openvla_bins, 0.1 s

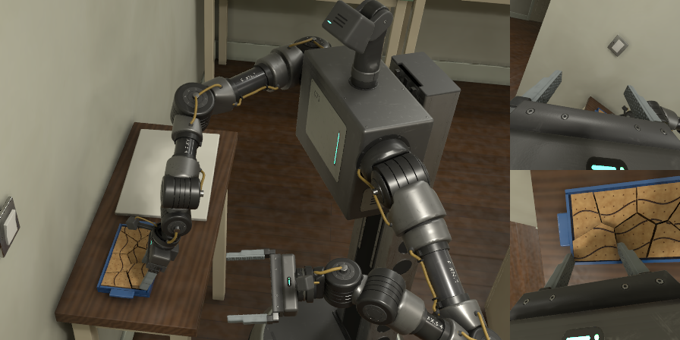R -274 257 1674, -43 71 56, -6 -64 77, 76. L -42 224 1271, -100 4 0, -4 -91 42, 110. Camera 1325, 4 -76 -64

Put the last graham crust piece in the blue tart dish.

128 128 128 128 128 128 170 128 128 128 128 128 128 255
